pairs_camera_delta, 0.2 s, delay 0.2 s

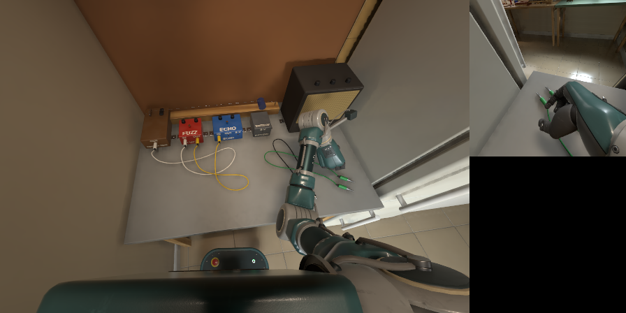R 397 14 680, 58 19 79, 19 91 -36, 13, tips 15 27 124, 15 66 125, 7 44 74, -10 40 66, -22 39 59. Base. Head -1 59. Camera 669, 0 -51 -86

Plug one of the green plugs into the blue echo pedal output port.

position x=+14 y=+31 z=-9 rotation rx=-5.2 ry=+9.0 rz=+14.9 grip=-1 thumb thumb_x=+0 thumb_y=+0 thumb_z=+0 index index_x=+0 index_y=+0 index_z=-1 ring ring_x=+0 ring_y=+0 ring_z=+0 little little_x=+0 little_y=+0 little_z=+0 | base forward=+0 left=+0 turn_left=+0.0
